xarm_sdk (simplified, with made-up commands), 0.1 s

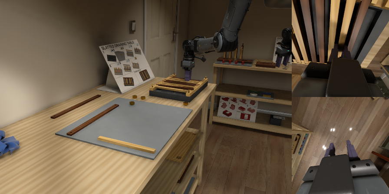R 408 -378 143, 29 -20 -94, -10 -98 18, 40. L 544 205 56, 0 0 -100, 68 -73 0, 18. Base. Camera -825 956 469, 89 -31 -32, -33 -94 0
right.set_servo_cartesian([407.8, -377.7, 143.4, 169.3, -17.8, -2.8])
right.set_gripper_position(362)
left.set_servo_cartesian([543.9, 205.2, 55.8, 179.9, 0.1, 43.0])
left.set_gripper_position(163)
base.move(0.0, 0.0, 0.0)

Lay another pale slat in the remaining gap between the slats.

right.set_servo_cartesian([407.9, -377.6, 143.6, 169.3, -17.8, -2.8])
left.set_servo_cartesian([540.8, 208.3, 74.6, 179.9, 0.0, 43.1])
left.set_gripper_position(281)
